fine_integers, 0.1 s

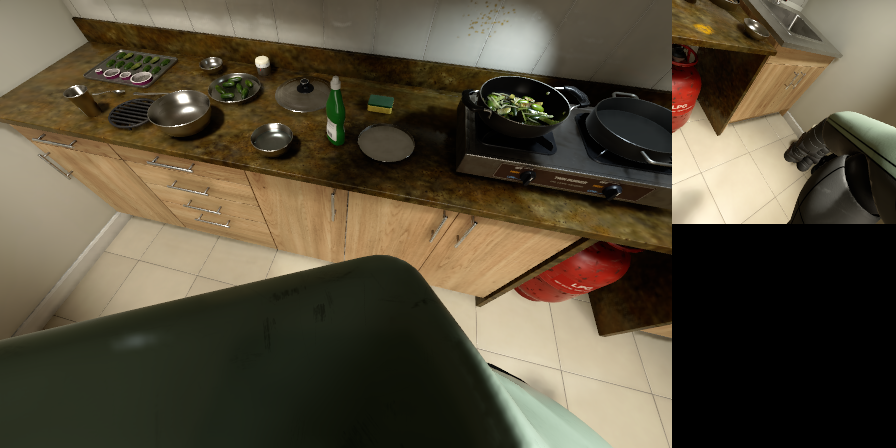R 657 -284 1045, 0 0 -100, 100 0 0, 115, tips 19 -13 148, 27 125 149, 5 126 150, -16 126 145. Base. Head 76 58. Camera 47 66 1492, 13 52 -85, 97 -24 0
65663,-28369,104506,-22212,-22209,4,11520,1934,-1277,14756,2733,12509,14913,511,12569,14988,-1626,12610,14546,0,0,0,13280,10117

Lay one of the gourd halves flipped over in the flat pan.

65574,-28358,106792,-22216,-22212,4,11520,1933,-1277,14756,2734,12508,14913,511,12569,14988,-1627,12610,14546,0,0,0,13276,10108
